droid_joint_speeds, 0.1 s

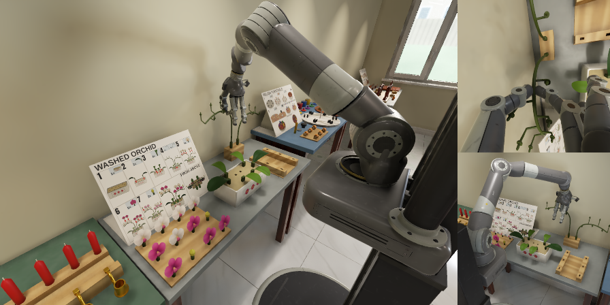R joints -19 53 -63 83 42 73 116, 731 -203 295, 29 -1 -96, -94 17 -29, 1, tips 0 -13 175, 30 108 170, 0 11 177, -30 105 171. Torso joints 779. Base. Camera 24 621 642, 56 -67 -48, -76 -65 3

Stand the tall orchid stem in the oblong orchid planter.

[0.00, 0.00, 0.00, 0.00, 0.00, 0.00, 0.00, 1.00, 0.000, 0.000, 0.000, 0.000, 0.000, 0.000, 0.000, 0.000, 0.000, 0.000, 0.000, 0.000, 0.000, 0.000, 0.000, 0.00]
